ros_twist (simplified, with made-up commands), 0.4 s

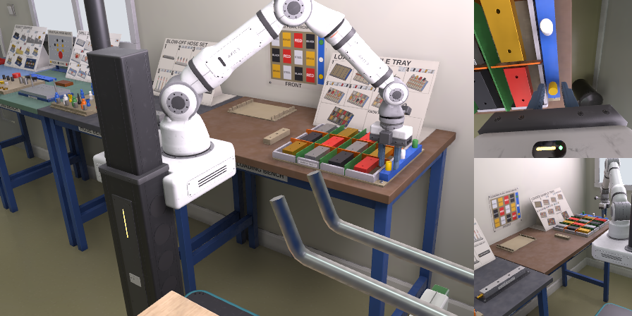R 400 -500 52, 0 0 -100, -3 -100 0, 34. Base. Camera -914 -978 673, 71 58 -40, 61 -79 -6

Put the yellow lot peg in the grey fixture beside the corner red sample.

twist: {linear: {x: -0.014, y: 0.018, z: 0.161}, angular: {x: 0.00, y: 0.00, z: 0.00}}
gripper: {position: 0.034}
cmd_vel: {linear: {x: 0.000, y: 0.000}, angular: {z: 0.000}}
